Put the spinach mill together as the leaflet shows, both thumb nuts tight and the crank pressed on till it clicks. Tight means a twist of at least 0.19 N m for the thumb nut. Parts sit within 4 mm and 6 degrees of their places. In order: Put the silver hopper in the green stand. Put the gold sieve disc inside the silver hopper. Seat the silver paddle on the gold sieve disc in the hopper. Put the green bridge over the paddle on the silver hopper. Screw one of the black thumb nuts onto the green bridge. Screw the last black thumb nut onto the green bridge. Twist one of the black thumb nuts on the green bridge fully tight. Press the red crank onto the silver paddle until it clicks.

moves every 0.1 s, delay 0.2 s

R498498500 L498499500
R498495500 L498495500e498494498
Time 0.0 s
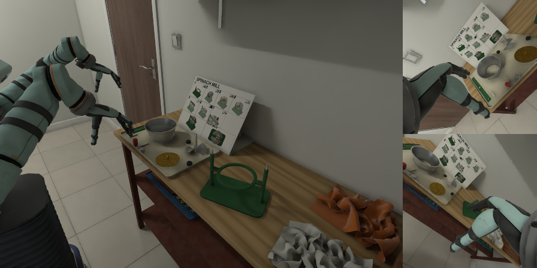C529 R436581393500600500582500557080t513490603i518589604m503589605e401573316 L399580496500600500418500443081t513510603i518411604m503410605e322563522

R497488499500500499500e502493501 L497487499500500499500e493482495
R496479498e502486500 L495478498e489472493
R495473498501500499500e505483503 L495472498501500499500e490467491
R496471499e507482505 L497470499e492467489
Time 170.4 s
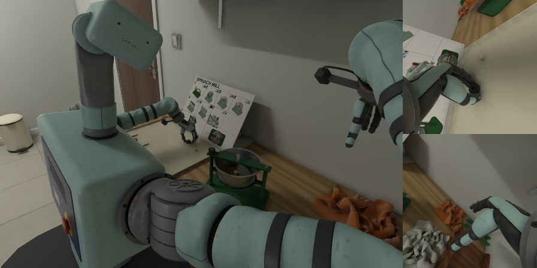C529 R580556352500600500576500565080t513490603i518589604m503589605e551548272 L485651501500600500403500526026t512480604i518441605m503442605e404611467

Lt500501500i500499500m500505500
Li500499500m500505500
Lt501496499i500502499m500501499
L500495499t501488498i500507499m500501499
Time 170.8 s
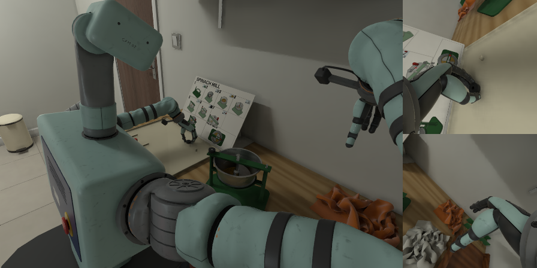C529 R580556352500600500576500565080t513490603i518589604m503589605e551548272 L485651501500600500403500526021t512479605i518443605m503447606e404611467

L500488499
L499483499t500491498i500505499m500502499
L499483499t500491497i499507498m500504498
L499486500t501490497i499508498
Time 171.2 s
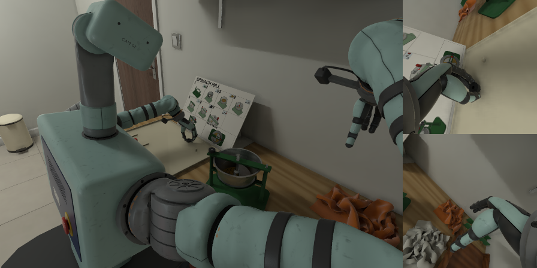C529 R580556352500600500576500565080t513490603i518589604m503589605e551548272 L485648501500600500403500526019t513477605i518444606m503447605e404610467

L499492500t501489497
L500496499
Lt501488497i500508498
hold
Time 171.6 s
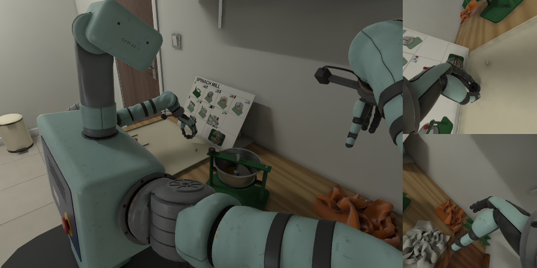C529 R580556352500600500576500565080t513490603i518589604m503589605e551548272 L485643501500600500403500526019t512477604i518444605m503447605e404607468

hold
hold
Lt502487497
Li499509497
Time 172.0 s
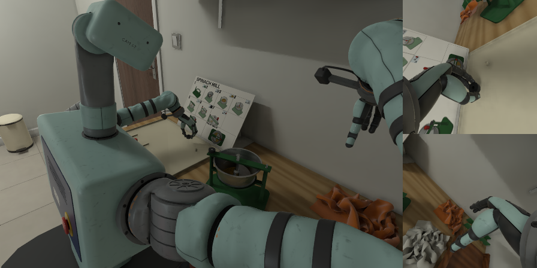C529 R580556352500600500576500565080t513490603i518589604m503589605e551548272 L485643501500600500403500526018t512477604i518445605m503447605e404607468

Lt502487496m501504499
Lt502486496
L503495494500498500500i499510497
L510488483500494500500m500505498e500502499
L518481472499490500500t502485496e500501500
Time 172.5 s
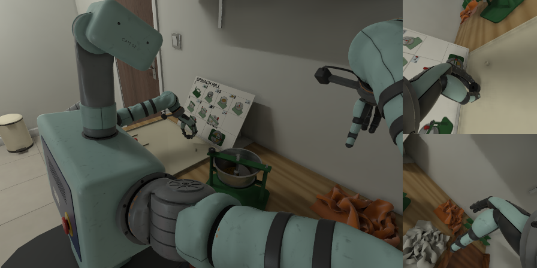C529 R580556352500600500576500565080t513490603i518589604m503589605e551548272 L485643501500600500403500526018t512477604i518445605m504447605e404607468

L523476465499487499500e503497502
L526474461499485500500e507495504
L526473460499485500500e513493505
L526474461498486499500e519493505
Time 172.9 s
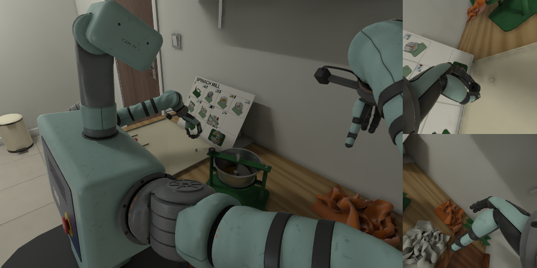C529 R580556352500600500576500565080t513490603i518589604m503589605e551548272 L492636490500600500401500512018t513477604i517445605m503448605e403607469

L526474461498486499500e524492505
L526475460499485499500e530492505
L526476459499485499500e536491503
L527477459498485499500e541490501
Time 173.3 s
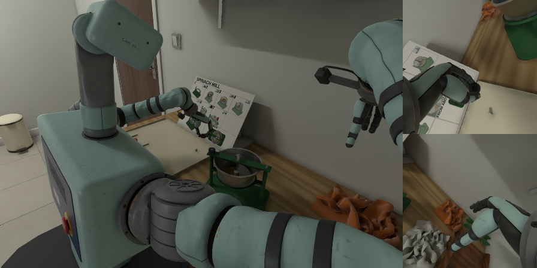C529 R580556352500600500576500565080t513490603i518589604m503589605e551548272 L504625472500600498401500489018t513477604i517445605m503448605e411603471

L527479459498484499500e545488498
L527481459498484499500e549486495
L528482458499484499500e551483491
L528484457499484499500t501485495e553482486
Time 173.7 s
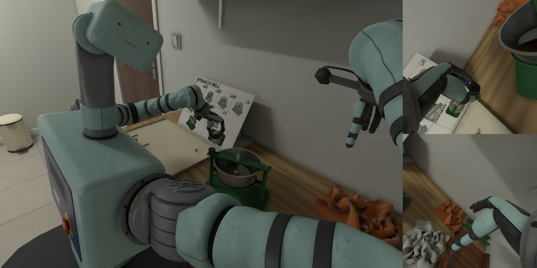C529 R580556352500600500576500565080t513490603i518589604m503589605e551548272 L517616454501600497406500466018t513477604i517445605m503448605e429598472

L527485458499484499500e552480482
L527487458499484499500e550478477
L527488458499484499500e549477472
L527489457499484498500
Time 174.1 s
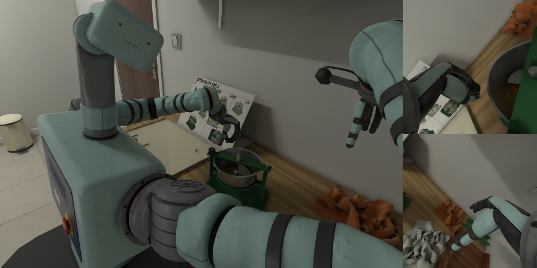C529 R580556352500600500576500565080t513490603i518589604m503589605e551548272 L530609435503600496417500444018t512477604i517445605m503448605e452590466

L527491458499484498500
L526491459499485498500
L525493460499486498500
L520497467499488499500e525480461
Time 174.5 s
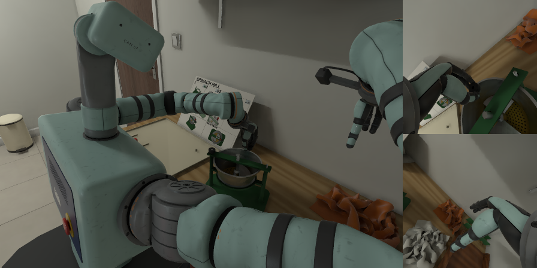C529 R580556351500600500576500565080t513490603i518589604m503589605e552548272 L543605416505600497434501425018t512477604i517445605m503447605e473578451

L512502479499492499500e515487473
L506504489499495498500
L502502496
hold
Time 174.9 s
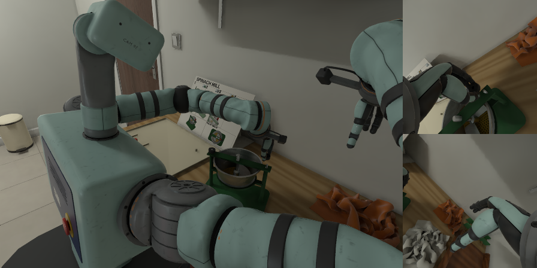C529 R580556351500600500576500565080t513490603i518589604m503589605e551548272 L552605402506600497448501414018t512477604i517445605m503447605e484569435

hold
hold
hold
hold
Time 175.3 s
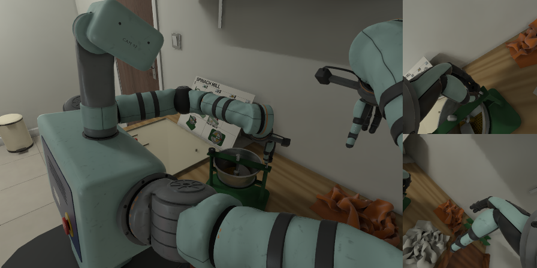C529 R580556352500600500576500565080t513490603i518589604m503589605e551548272 L553606401507600497450501413018t512477604i517445605m503447605e484569434

L498499500
hold
hold
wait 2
Lt500485496i500511497
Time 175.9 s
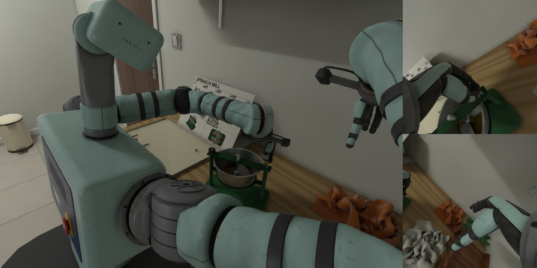C529 R580556352500600500576500565080t513490603i518589604m503589605e551548272 L553606400508600497450501413018t512477604i517445605m503447605e484569434

L497498500
hold
L498498501
hold
hold
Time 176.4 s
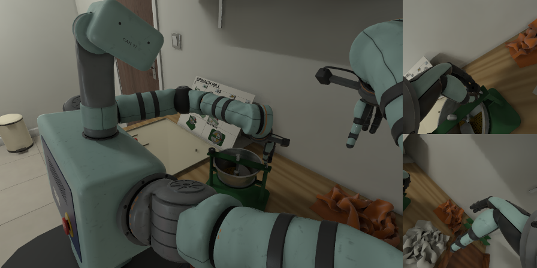C529 R580556351500600500576500565080t513490603i518589604m503589605e551548272 L553606400508600497450501413018t511477604i518445605m503447605e484569434

L498502499501499501500
L499505499502499502500t503485496
L499505499
L498505499
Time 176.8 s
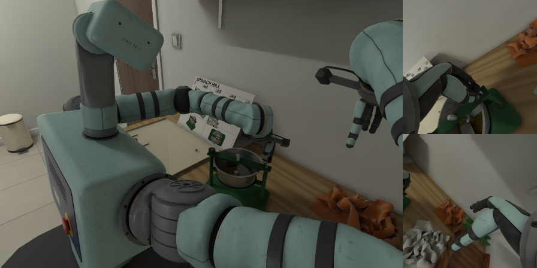C529 R580556352500600500576500565080t513490603i518589604m503589605e551548272 L553606401507600497450501413018t510477604i518445605m503447605e484569434

L498505500
L498505501
L498503501
hold
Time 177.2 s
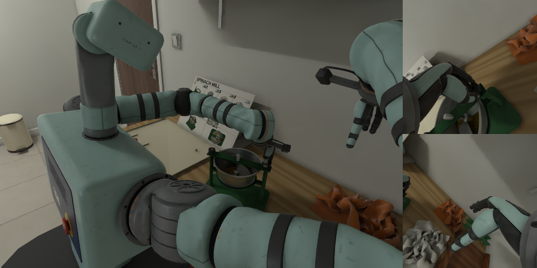C529 R580556351500600500576500565080t513490603i518589604m503589605e551548272 L553609400506600499451502413018t511477604i518445605m503448605e485570433

L498499500t504484496m500504499
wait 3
L499499500
hold
hold
L499499500500521500500
L499499501500541500500
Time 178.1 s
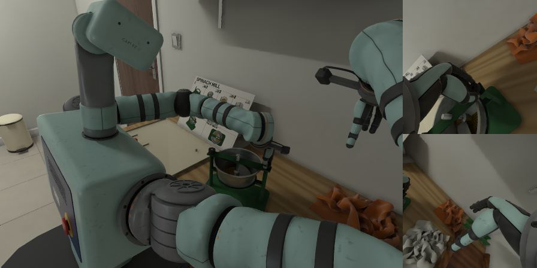C529 R580556351500600500576500565080t513490603i518589604m503589605e551548272 L553611400506600499451502413018t512477605i518445605m503448605e485571433

L498499501500548500500
L498500501500549500500
L499499501499549500500
L499499500499549499500t499485495i500512496
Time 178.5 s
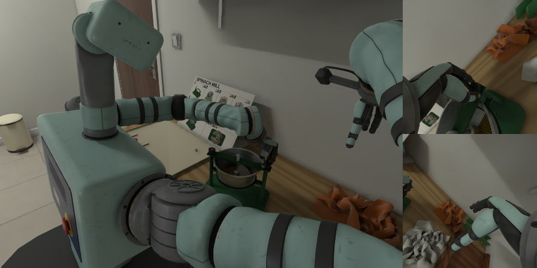C529 R580556352500600500576500565080t513490603i518589604m503589605e551548272 L553611400503600496415501447018t514477605i518444605m503448605e479580442

L499499500499549499500
L499499500500549499500
L499499501500549499500e504509492
L499499501499549500500
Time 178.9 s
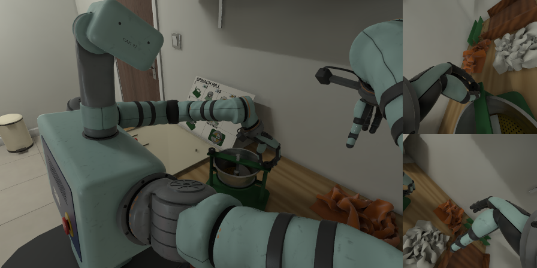C529 R580556352500600500576500565080t513490603i518589604m503589605e551548272 L553611401499600495402500519017t514476604i519444605m503448605e472587449

L499499500499549500500
L499499500499549500500
L499499500500546500500
L499499500500543500500t500487496
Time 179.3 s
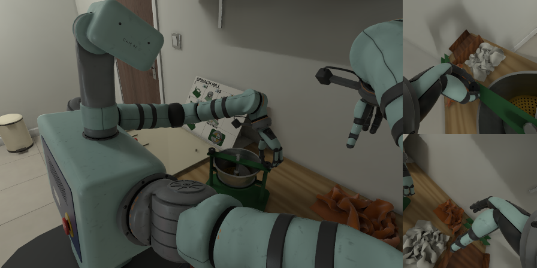C529 R580556351500600500576500565080t513490603i518589604m503589605e551548272 L553611401496600496441501581017t513476604i519444605m503447606e477588443

L498498500500529500500
L497499500501511499500
Lt499488496i498511496
Lt499491498i498509498m501503499
